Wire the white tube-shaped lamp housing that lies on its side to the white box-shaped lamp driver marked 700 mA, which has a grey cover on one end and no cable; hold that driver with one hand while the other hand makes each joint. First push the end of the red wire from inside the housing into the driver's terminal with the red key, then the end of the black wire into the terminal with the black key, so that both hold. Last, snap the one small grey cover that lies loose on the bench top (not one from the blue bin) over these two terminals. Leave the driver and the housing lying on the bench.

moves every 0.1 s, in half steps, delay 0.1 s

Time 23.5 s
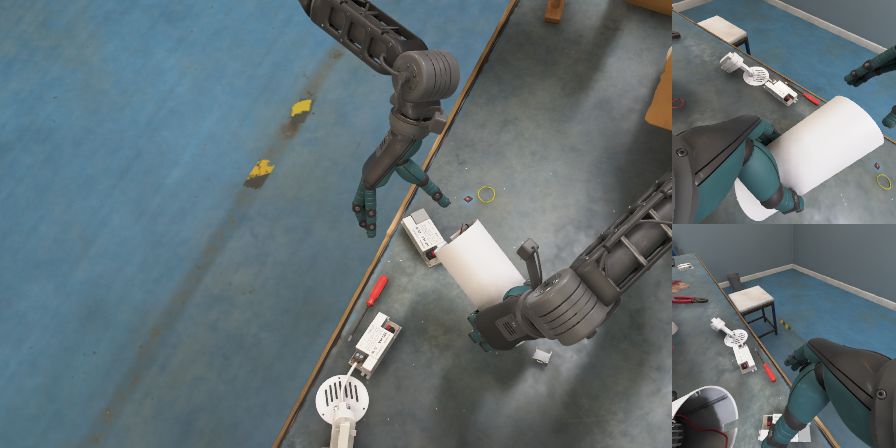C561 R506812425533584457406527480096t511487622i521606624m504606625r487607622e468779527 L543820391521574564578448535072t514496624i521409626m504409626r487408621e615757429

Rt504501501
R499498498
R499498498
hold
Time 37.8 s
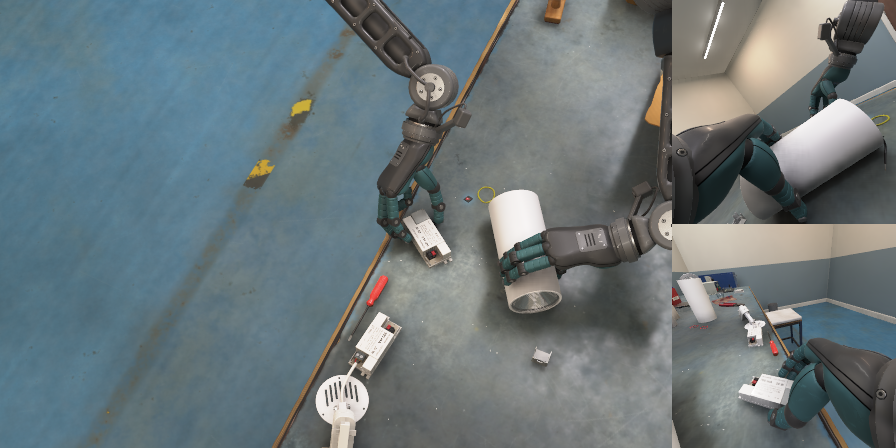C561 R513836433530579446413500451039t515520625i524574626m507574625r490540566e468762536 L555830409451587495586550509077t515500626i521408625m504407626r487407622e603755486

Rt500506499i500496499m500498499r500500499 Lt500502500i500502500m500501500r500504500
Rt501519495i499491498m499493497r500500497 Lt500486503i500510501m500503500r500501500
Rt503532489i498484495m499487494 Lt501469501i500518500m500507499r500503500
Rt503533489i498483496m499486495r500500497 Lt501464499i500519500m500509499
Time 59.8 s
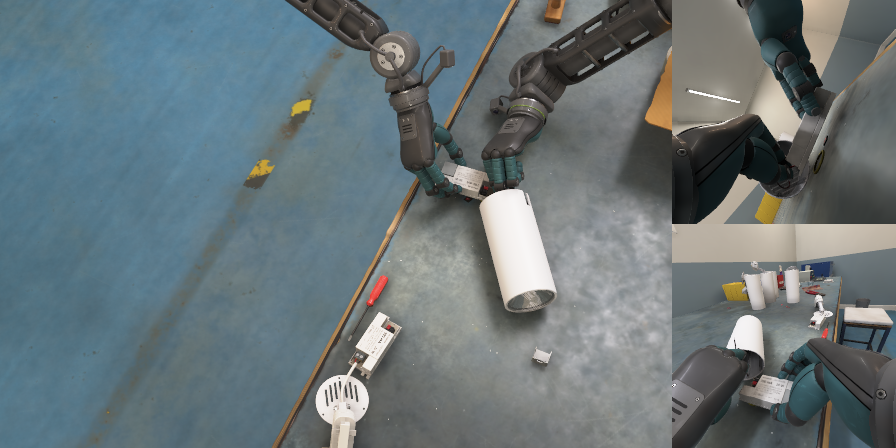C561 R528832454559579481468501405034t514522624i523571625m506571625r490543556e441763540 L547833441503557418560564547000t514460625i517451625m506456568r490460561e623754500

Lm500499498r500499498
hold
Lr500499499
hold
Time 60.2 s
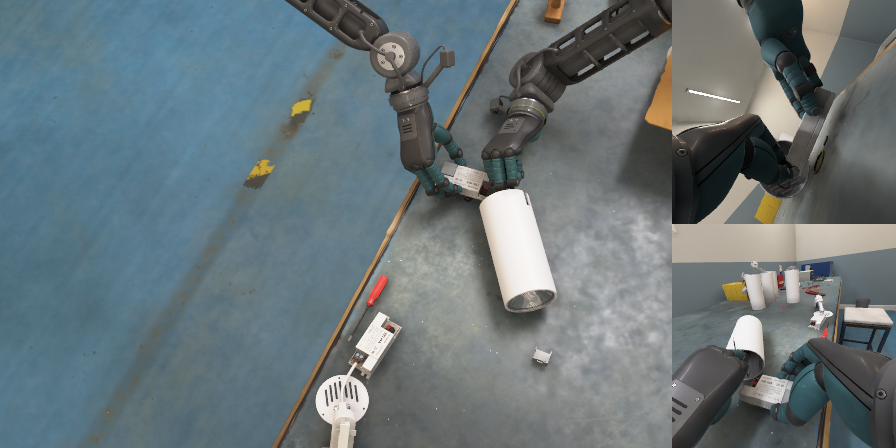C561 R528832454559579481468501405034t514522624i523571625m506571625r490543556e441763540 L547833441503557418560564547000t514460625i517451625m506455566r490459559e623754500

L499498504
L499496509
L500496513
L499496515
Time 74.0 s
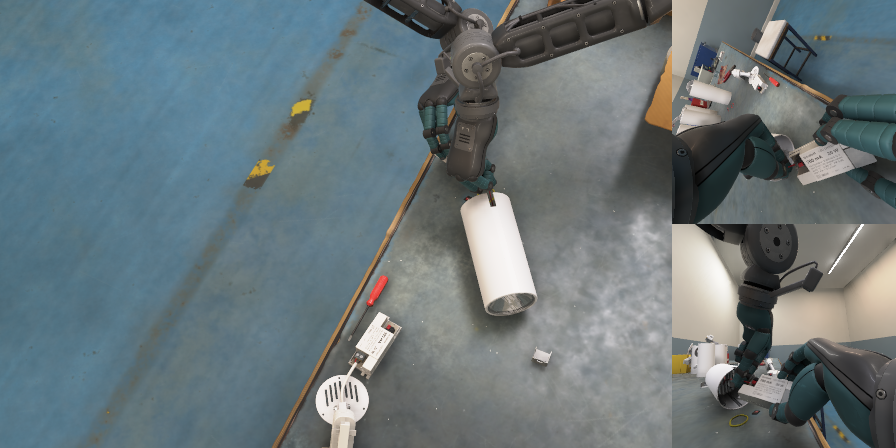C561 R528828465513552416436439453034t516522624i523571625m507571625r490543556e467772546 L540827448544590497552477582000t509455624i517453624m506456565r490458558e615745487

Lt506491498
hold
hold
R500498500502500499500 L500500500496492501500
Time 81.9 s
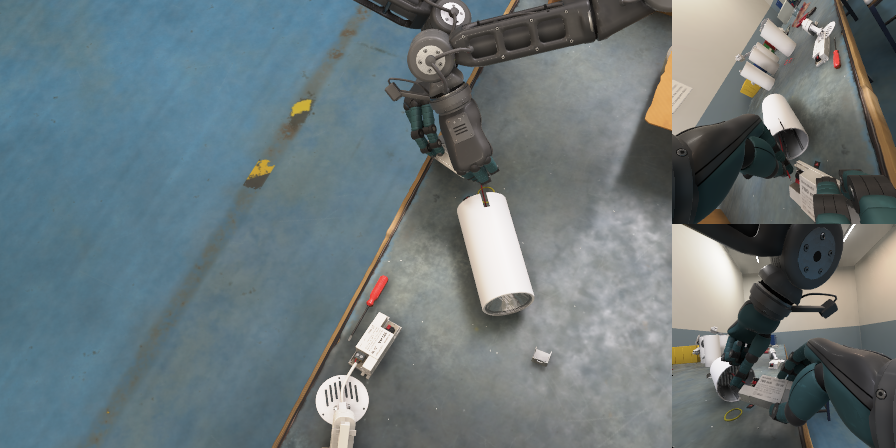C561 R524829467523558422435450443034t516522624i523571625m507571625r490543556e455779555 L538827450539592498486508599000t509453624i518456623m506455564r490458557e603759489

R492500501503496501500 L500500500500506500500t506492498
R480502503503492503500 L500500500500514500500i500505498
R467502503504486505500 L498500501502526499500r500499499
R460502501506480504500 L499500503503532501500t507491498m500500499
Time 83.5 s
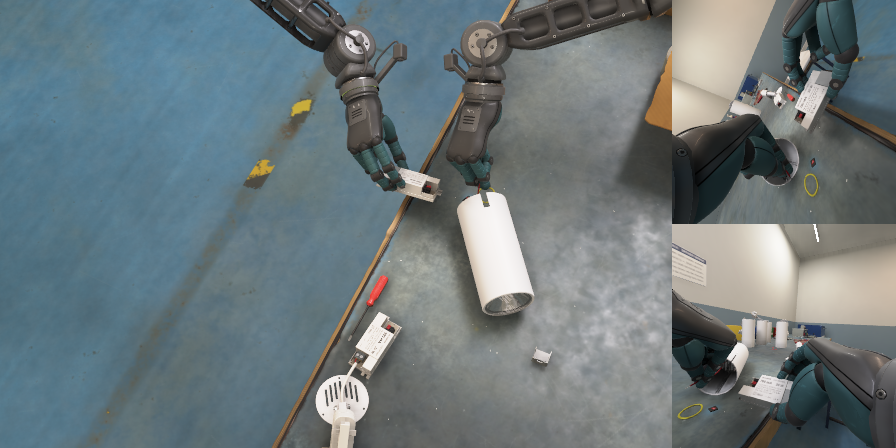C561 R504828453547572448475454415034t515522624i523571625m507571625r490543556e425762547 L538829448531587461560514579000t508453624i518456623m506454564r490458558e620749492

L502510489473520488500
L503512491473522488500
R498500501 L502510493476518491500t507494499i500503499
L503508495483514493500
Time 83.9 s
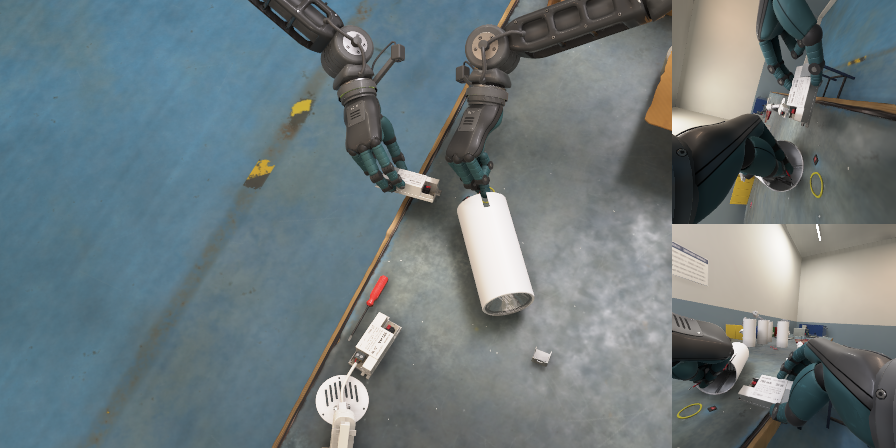C561 R504828453547572448475455414034t515522624i524571625m507571625r490543556e425762547 L539831446530577443571522567000t508453624i518457623m506454564r490458558e619750492

L501504496490506495500t507498500i499499501m501502502r500500501
Lt507507501i498490502m500501503r500501505
L500500500500500500500t507515500i497482502m500502508r500502507
Lt507517501i497479503m500501505r500502507
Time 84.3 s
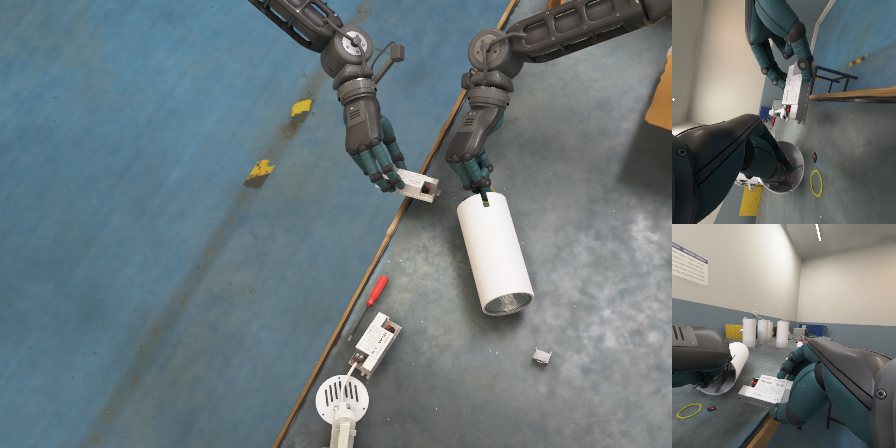C561 R504828453547572448475455414034t515522624i524571625m507571625r490543556e425762547 L539831445530572438574524563000t508454624i518456623m506455566r490459560e619751493

Lt509518501i497477501m500500506
Lt504508500i499489500m500500502r500500502
Lt501501500i500498500m500500502
Li500502500m500500502
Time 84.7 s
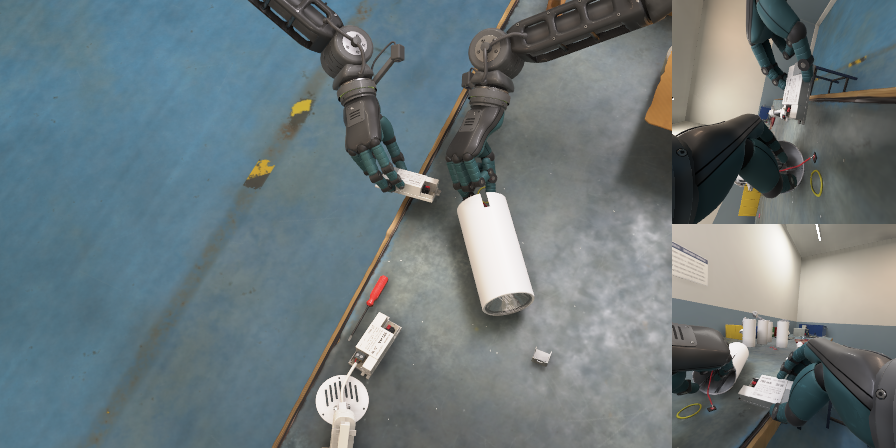C561 R504828453547572448475455414034t515522624i524571625m507571625r490543556e425762547 L539831445529573438574524563011t516471624i515434625m506456573r490460566e619751493

L500500500495504497500i500502500
L500500500490508495500t499499500m500500501
L499502504483512493500
L497500505478516492500
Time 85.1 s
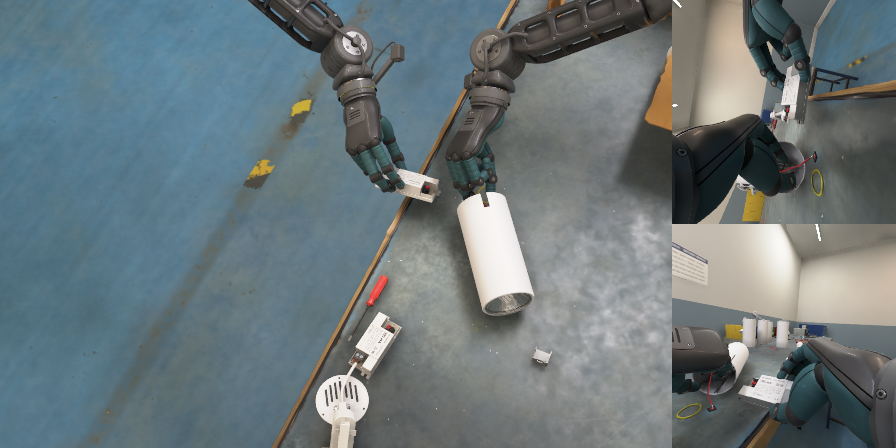C561 R504828453547572448475455414034t515522624i524571625m507571625r490543556e425762547 L539831445528568432578526558008t515470624i515436625m506456574r490460566e619751493

L496500508478518491500
L496500508478518491500
L497500505480514492500
L499500503485510494500
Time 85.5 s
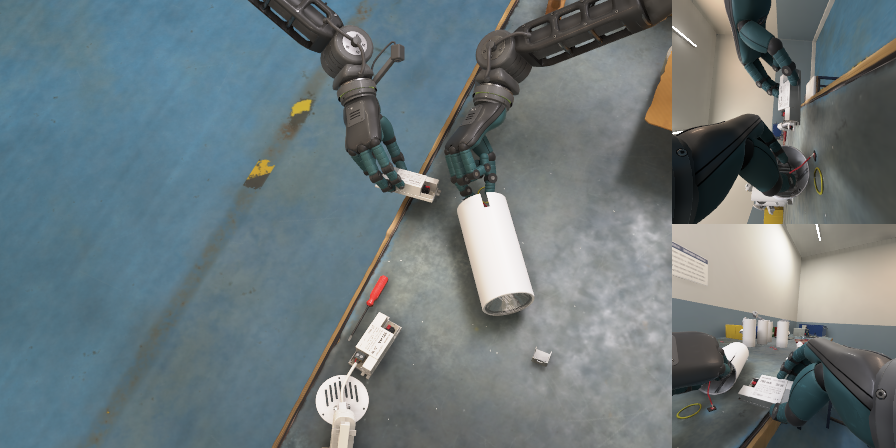C561 R504828453547572448475455414034t515522624i524571625m507571625r490543556e425762547 L538831446523556421585528545008t515470624i515436625m506456574r490460566e619752494

L498500501492506496500
hold
L500500500
hold
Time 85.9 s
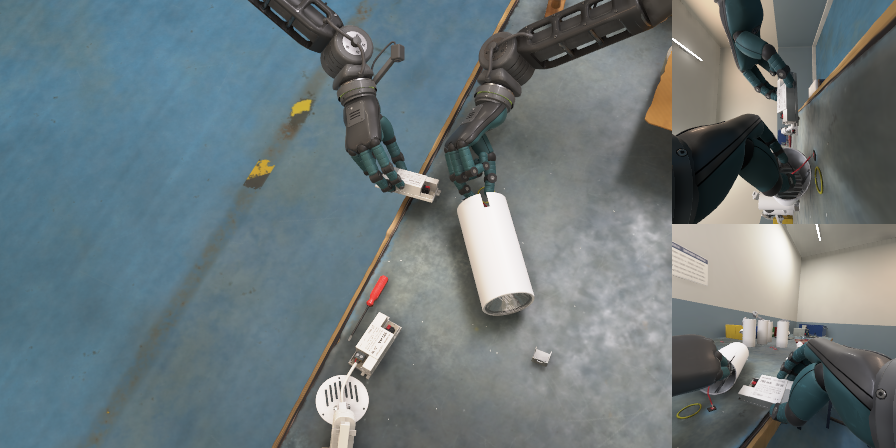C561 R504828453547572448475455414034t515522624i524571625m507571625r490543556e425762547 L538831446522552417587528540008t515470624i515436625m506456574r490460566e619753495

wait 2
R496502493496492501500 L496502501506494498500t500497500i500502500
R489504487492484501500 L491504503510486499500t500497499
R478506480486476503500 L483504506516478499500t501492498i501507498m500500498r500499498
R477506480484472503500e496512514 L481506506520472497500t500499500i500501500m500501500r500499500e469518489
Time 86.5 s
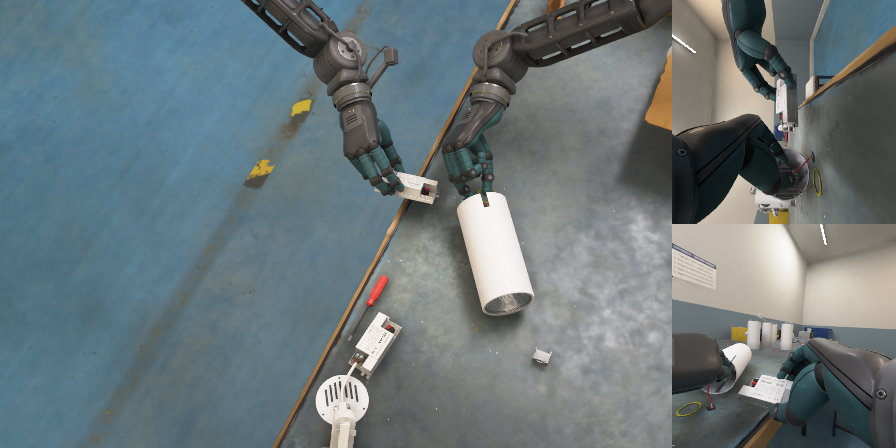C561 R502829450551570449484450415034t515522624i524571625m507571625r490543556e424762547 L536831447529556423583525549003t515466624i516439625m506456574r490460566e616755494

R482506483486474503500e504524524 L480508509524470496500t501495499i501505499m500500499r500500499e462520487
R485508488492482503500e508530529 L482508508524470496500t501492498i501508498m500500497r500500497
R490506495e506520519 L487512504524470496500t500501500i499500500m500500501r500501500
Re501510508 L493514498522472497500t500497499i500502499m499500500r500500499
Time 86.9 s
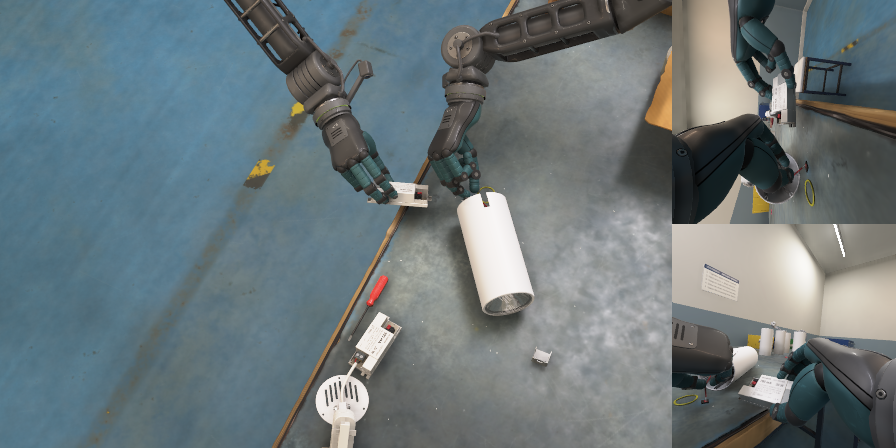C561 R499830448556568452496445417034t515522624i524571625m507571625r490543556e425766551 L534833449543565438573515566000t516460622i517445623m506456572r490459564e611758493

L498512494518478498500t499507502i499494502m500500502r500500503
L504510494512484498500m500500501
L505506496506490498500
hold
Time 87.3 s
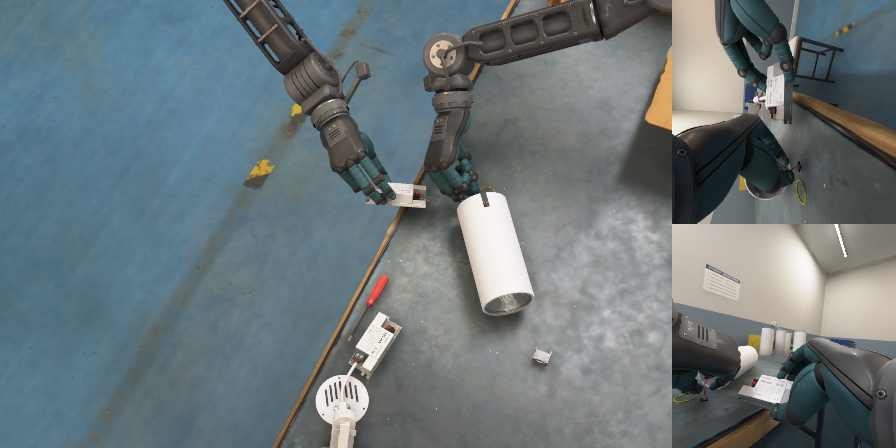C561 R499830448556568452496444417034t515522624i524571625m507571625r490543556e425767552 L534836448553571453562505578002t515466624i516440625m506457574r490460566e605761492

hold
hold
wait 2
L504502494
L509506490
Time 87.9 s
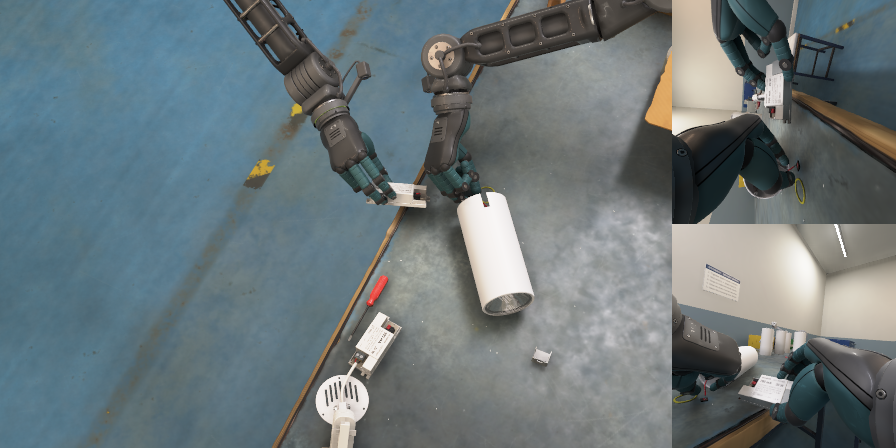C561 R499830448556568452496444417034t515522624i524571625m507571625r490543556e425767552 L534836448553571453562505578003t515467624i516440625m506457574r490460566e605761492

hold
L503502497
hold
Lt500495500i500504500
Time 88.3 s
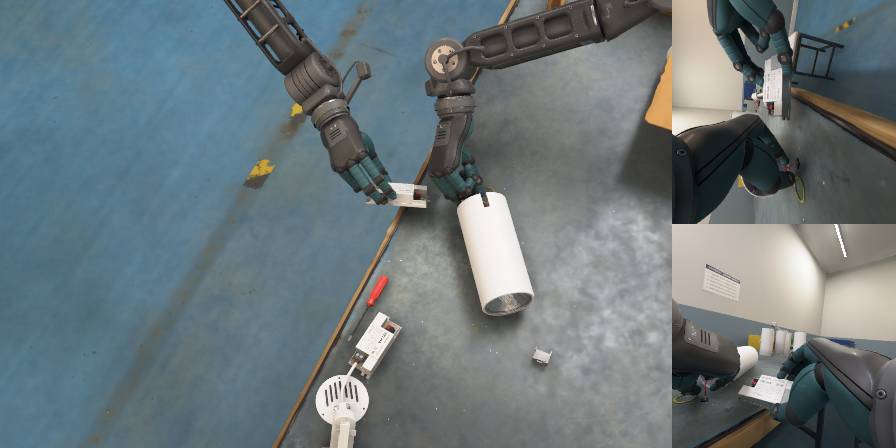C561 R499830448556568452496444417034t515522624i524571625m507571625r490543556e425767552 L535837447553571453562505578003t515467624i516440625m506457574r490460566e606761492

hold
hold
Lt500496500i501504500
Lt500496500i501504500
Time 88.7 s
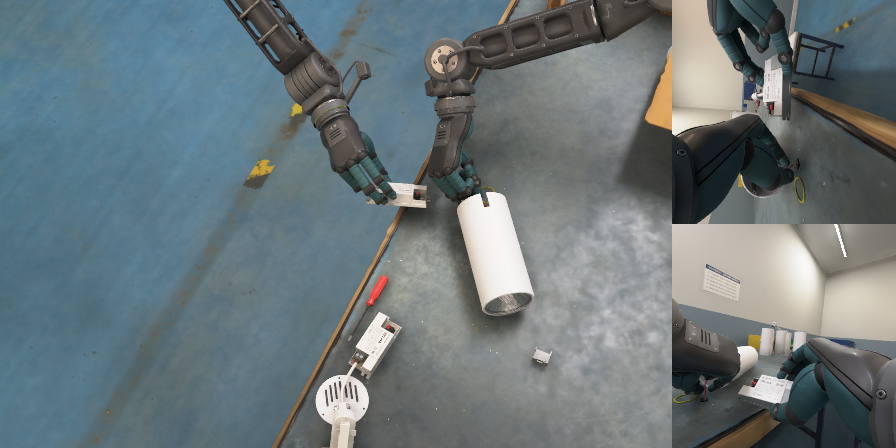C561 R499830448556568452496444417034t515522624i524571625m507571625r490543556e425767552 L535837447553571453562505578000t515462624i516444625m506457574r490460566e606761492

Lt500496500i501504500
Lt500495500i500504500
Lt500492497i501509497m500500499r500500499
Lt502482493i503518493m500500497r500500497
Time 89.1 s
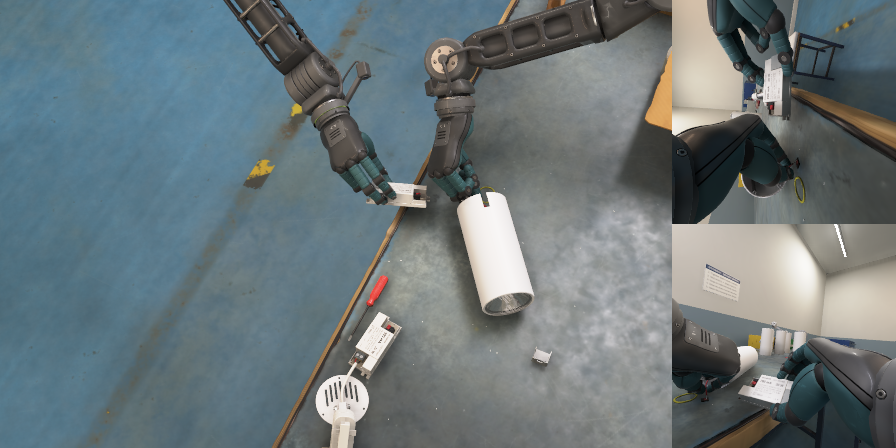C561 R499830448556568452496444417034t515522624i524571625m507571625r490543556e425767552 L535837447553571453562505578000t515460625i517446626m506457574r490460566e606761492

Lt503475489i505525488
Lt502479492i503521491m500500497r500500497
Lt501489496i500511495m500500497r500500497
Lt502492497i501509496m500500497
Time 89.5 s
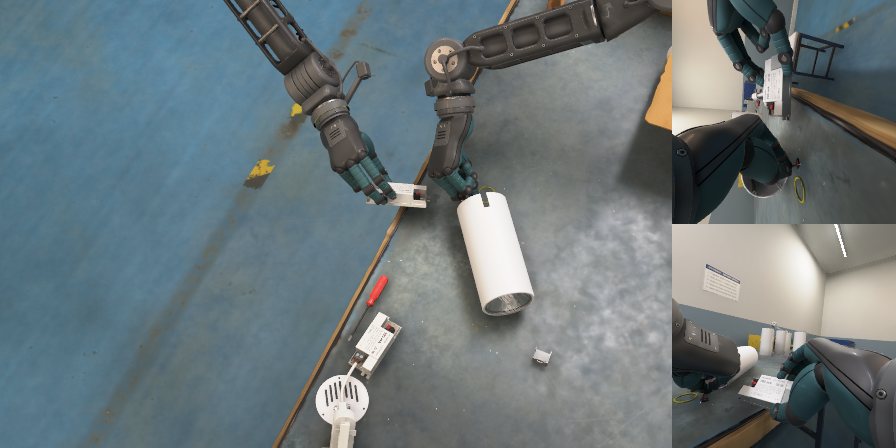C561 R499830448556568452496444417034t515522624i524571625m507571625r490543556e425767552 L535837447553571453562505578000t513456624i517449625m506457571r490459563e606761492

Lt503491497i501510496m500500497r500500497
Lm500500497r500500497
L500500500501500502500m500500497
L503498501503496508500m500500497r500499497
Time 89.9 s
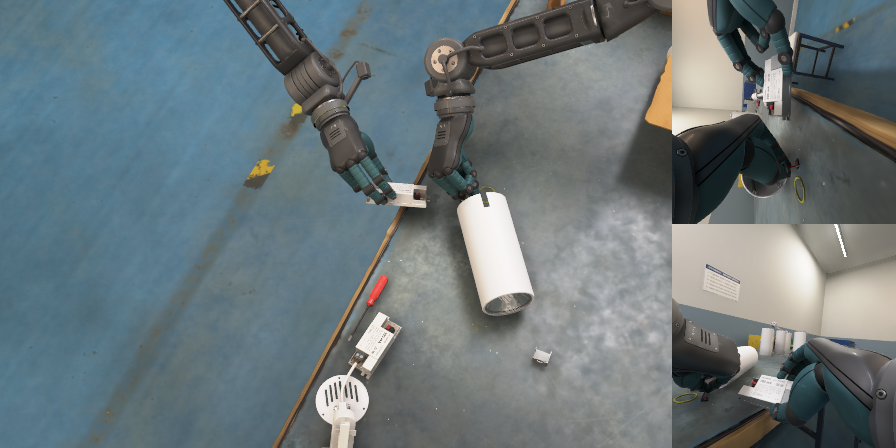C561 R499830448556568452496444417034t515522624i524571625m507571625r490543556e425767552 L535837447553571453562505578000t512457624i517448625m506456567r490459560e606761492

L503496501503490514500m500500497
L505496503503484520500m500499498
Rt504528492i498485496m499487495 L505496503503480527500m500499498r500499499
L507494502503478528500m500499499
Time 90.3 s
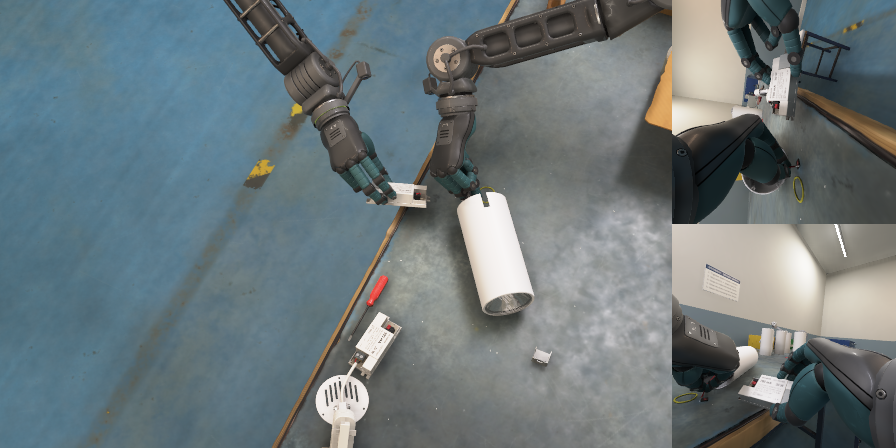C561 R499830448556568452496444417034t515522624i524571625m507571625r490543556e425767552 L536836447548577458555510583000t512457624i517448625m506456564r490458557e608761493

L507492502503478528500r500499499
R507500502498500501500 L505492503503478528500
R513500506499502503500 L508494504503478528500e516492505
R521500512 L508496504503478528500
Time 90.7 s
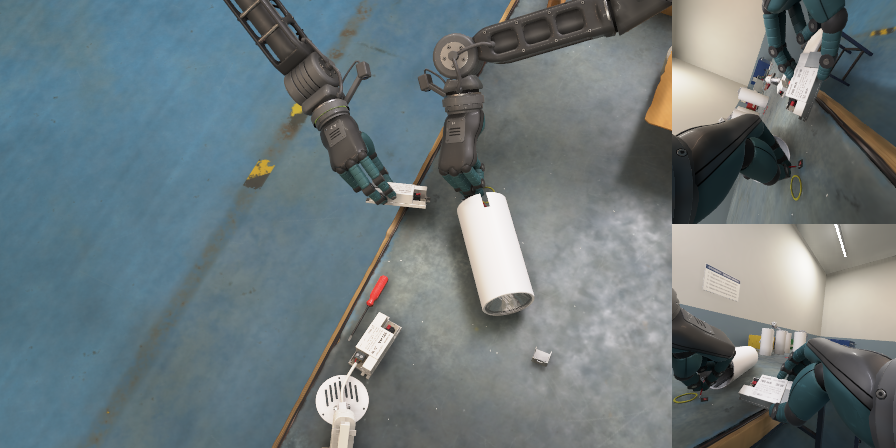C561 R500830448556567452496444417034t516522624i524571625m506570625r490543556e426768552 L536835448538587467538517591000t512457624i517448625m506455563r490457556e611760495

R523500513501504504500 L508496504503480528500
R525500513499504504500 L505496503504480530500
R527500512499504503500 L507496502503478528500
R527500512499504503500 L506498500503478528500
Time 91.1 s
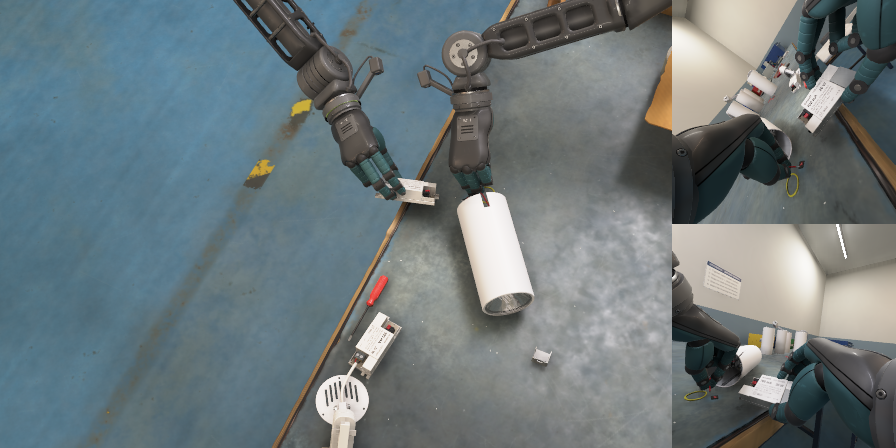C561 R504830451553569450496444417034t516522624i524571625m506570625r490543556e428770554 L537835449523594475520521596000t512457624i517448625m506455563r490457556e615759497

R525502513499504504500 L506500500503478528500
R525504511499506504500 L506500500503478528500
R527502510 L506500500503478528500
R527502512501504502500 L506500498503480528500
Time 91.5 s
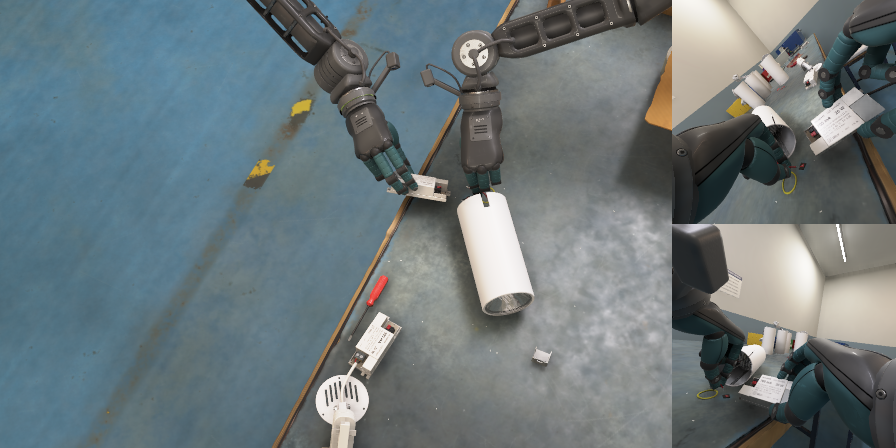C561 R509831452550570448495443418034t516522624i524571625m506570625r490543556e430772555 L538835450510597479503521598000t512457624i517448625m506455563r490457556e617759499

R525502511499504504500t502529491i498485496m500488496 L506500500503478528500
R524504509 L506502500504478530500e515492508
R523506505 L506502500503480528500
R520508502 L506500498503484522500
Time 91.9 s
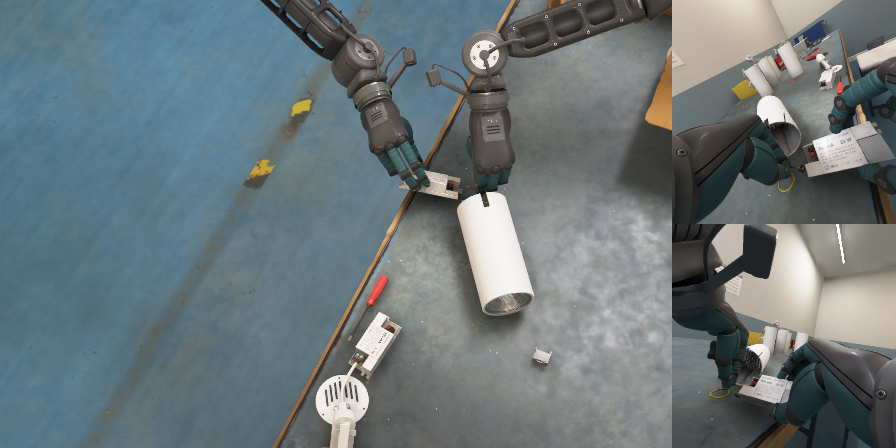C561 R515832455547571447494443418034t516522624i523571625m507571625r490543556e434774555 L538835450491598482482516597000t512457624i517448625m506455563r490457556e621757501

R513508500 L503500501501488516500
hold
hold
R500502500 L500500500500500500500
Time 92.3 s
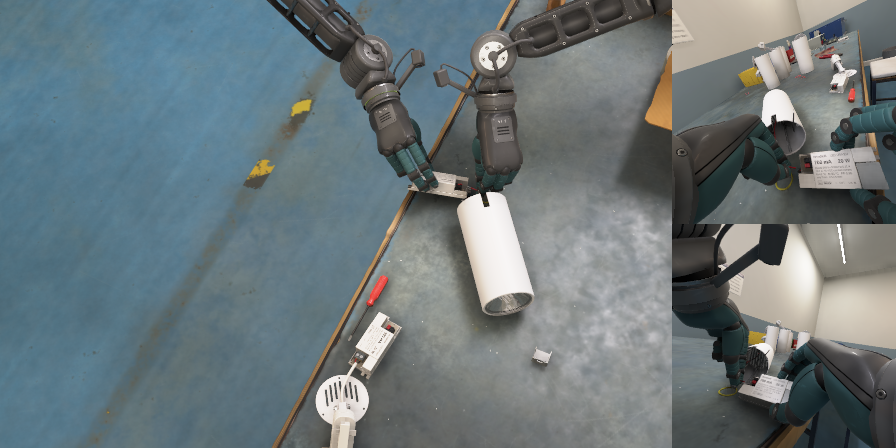C561 R517833455547571447494443418034t516522624i523571625m507571625r490543556e436774555 L538835450483597482474513596000t512457624i517448625m506455563r490457556e622757502

hold
hold
hold
L499500503503486501500
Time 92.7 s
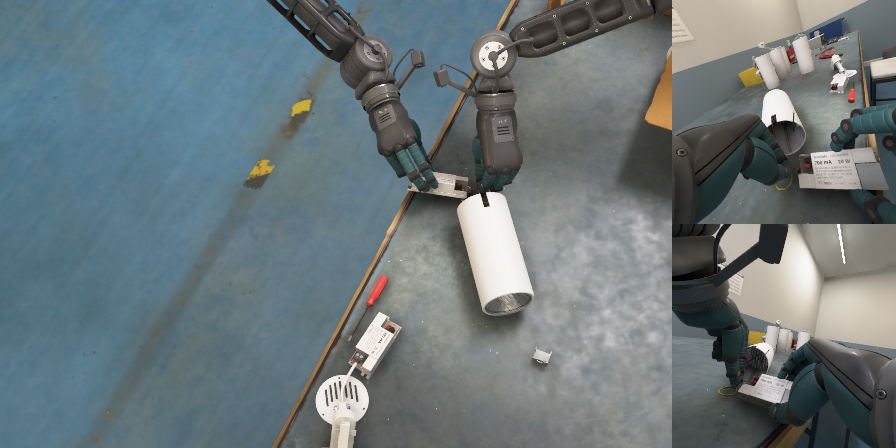C561 R517833454547571447493443418034t516522624i523571625m507571625r490543556e436774555 L538835450483597482474513596000t512457624i517448625m506455563r490457556e622757502

L497500503503472503500
R500500500 L493500504504466505500
L494502506503468503500
L497502503501478502500
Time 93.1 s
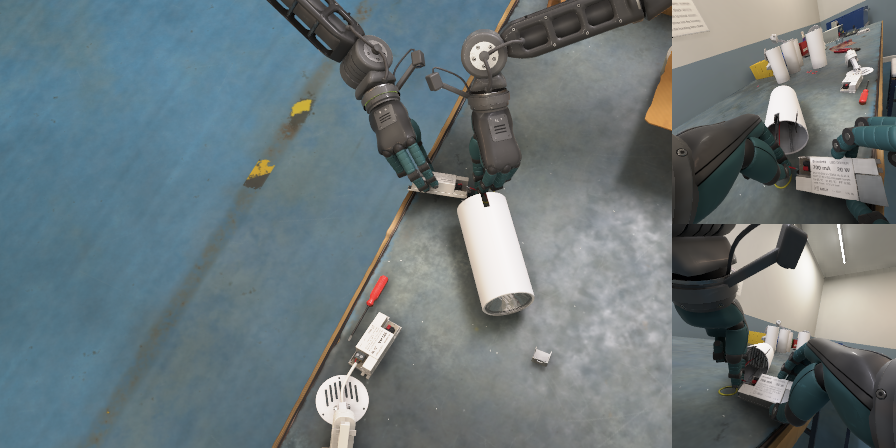C561 R517833455547571447494443418034t516522624i523571625m507571625r490543556e436774555 L538835450484597481457510590000t512457624i517448625m506455563r490457556e618762503

hold
L501500502
hold
hold
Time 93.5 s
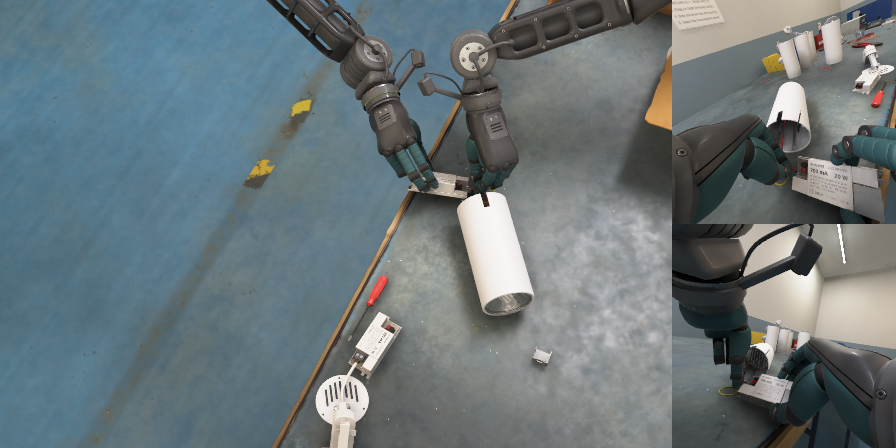C561 R517833454547571447494443418034t516522624i523571625m507571625r490543556e436774555 L537835450485597480451510587000t512456624i517449625m506455563r490457556e616763503

hold
hold
hold
hold
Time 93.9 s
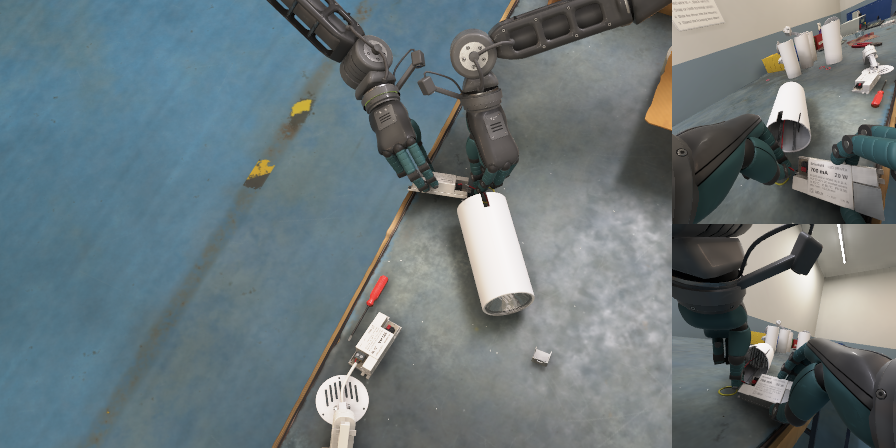C561 R517833454547571447494443418034t516522624i523571625m507571625r490543556e436774555 L537835450485597480451510587000t511456624i517449625m506455563r490457556e617763503

R502500493 L501500496
R502500489 L499498492
R502500489 L501498489
L501498491
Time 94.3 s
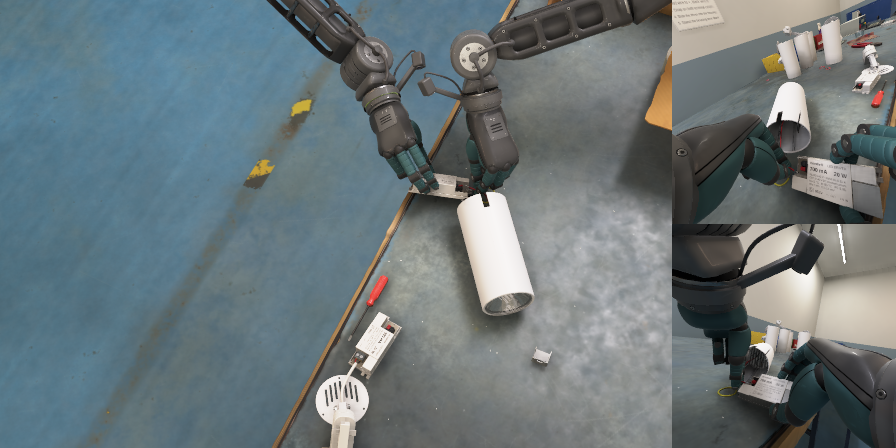C561 R517833453547571447494443418034t516522624i523571625m507571625r490543556e437774554 L537835449485597480451510587000t511456624i517449625m506455563r490457556e616763503

R500500500 L501498496
hold
R501500502t501529491
hold
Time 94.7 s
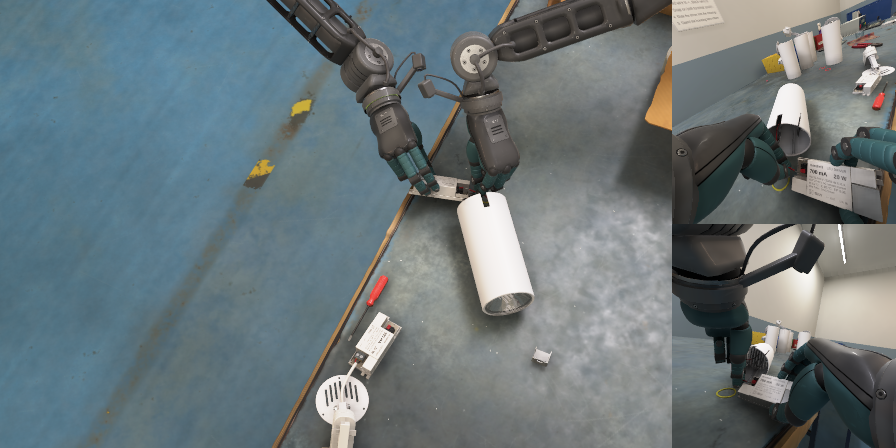C561 R517833453547571447494443418034t516522624i523571625m507571625r490543556e437774554 L537834448485597480451510587000t511456624i517449625m506455563r490457556e616763503

hold
hold
hold
R502500506497506503500
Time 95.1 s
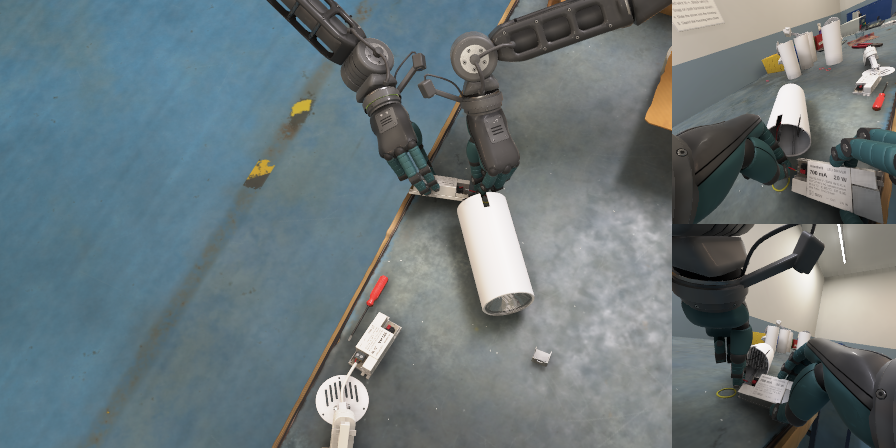C561 R517833453547571447493443418034t515522624i523571625m507571625r490543556e437774554 L537834448485597480451510587000t511456624i517449625m506455563r490457556e616763503

R504500511495512504500
R508498518491520505500
R509500520489522506500
R510500518490518508500
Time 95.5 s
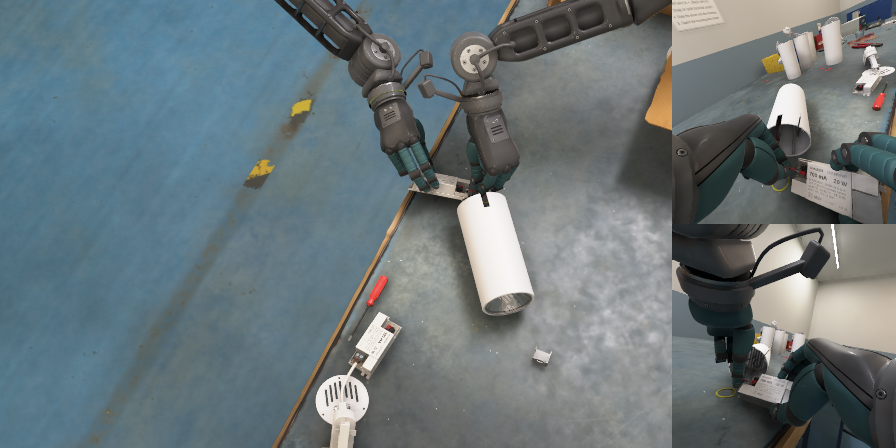C561 R518833455540569440487439422034t515522624i523571625m507571625r490543556e441778558 L537834448485597480451510587000t511456624i517449625m506455563r490457556e616763503

R506500513493514504500
hold
hold
R500500500501500502500
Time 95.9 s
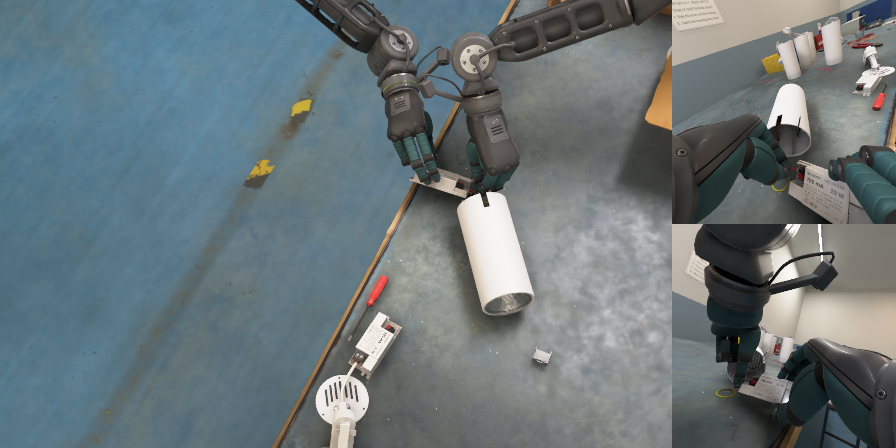C561 R519832457533567434482435426034t515522624i523571625m507571625r490543556e443779559 L537834448485597480451510587000t511456624i517449625m506455563r490457556e616763503

hold
hold
hold
hold
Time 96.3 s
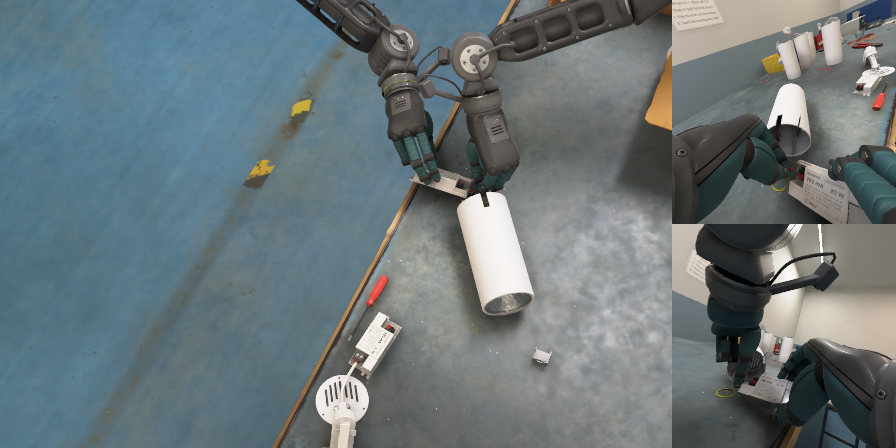C561 R519832457532568434483435426034t515522624i523571625m507571625r490543556e443779559 L537834448485597480451510587000t511456624i517449625m506455563r490457556e616763503

hold
L499500503
L499500504
hold
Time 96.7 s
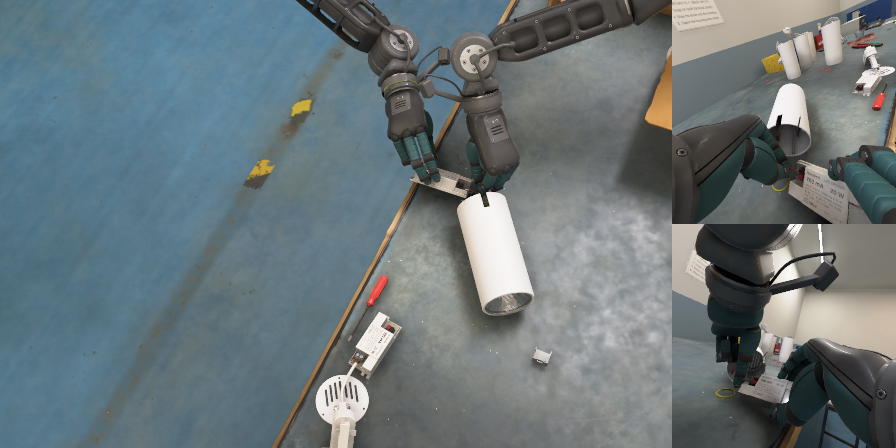C561 R519832457532568434483435426034t515522624i523571625m507571625r490543556e443779559 L537834449485597480451510587000t511456624i517449625m506455563r490457556e616763503

hold
hold
L499500503
L497500505
